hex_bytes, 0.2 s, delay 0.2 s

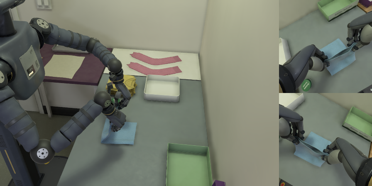R -119 921 967, -35 88 32, 93 38 -2, 0, tips 16 38 125, 21 51 126, 3 48 125, -13 47 122, -28 49 109. L -106 920 1086, -41 88 -23, -91 -37 20, 0, tips 16 -39 125, 22 -53 126, 4 -49 127, -12 -47 121, -28 -49 109. Base. Camera 1042, 1 60 80, 100 -1 0

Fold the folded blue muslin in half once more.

7E78F48298EF813837FFF8008008008008008008008008008008008008008008007D27178327157FE7B3FFF800800800800800800800800800800800800800800800800800800
